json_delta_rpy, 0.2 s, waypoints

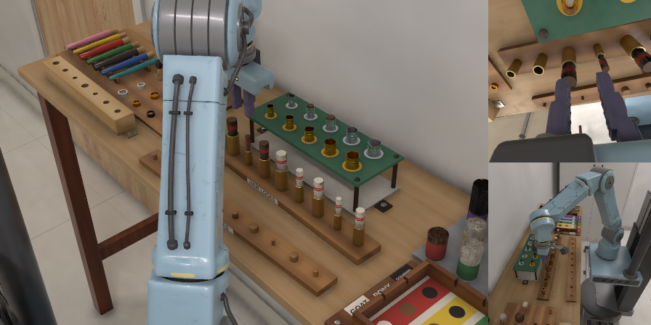R 428 360 121, 0 0 -100, -1 -100 0, 25. Base. Camera -193 -477 765, 48 64 -60, 78 -63 -5

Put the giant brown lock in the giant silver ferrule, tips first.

{"arm": {"position": {"x": -11.7, "y": 14.6, "z": -8.0}, "rotation": {"roll": 0.1, "pitch": 0.1, "yaw": 0.0}}}
